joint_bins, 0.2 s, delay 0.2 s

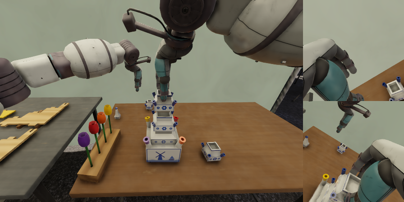R joints 144 31 -77 119 76 -94 77, 639 42 1087, 1 0 -100, 99 17 1, 40, tips 22 27 153, 30 87 155, 6 88 154. L joints 136 39 -91 79 67 -72 53, 970 229 966, 0 0 -100, -99 -17 0, 51, tips 21 -22 153, 30 -93 154, 6 -94 154. Torso joints 269. Head 10 28. Camera 272 16 1245, 87 15 -47, 17 -98 0

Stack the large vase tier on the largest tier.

127 129 128 129 127 128 128 55 128 128 128 128 128 128 128 128 128 128 128 128 128 128 128 128 108 128 128 128 128 128 128 128 128 128 128 128 128
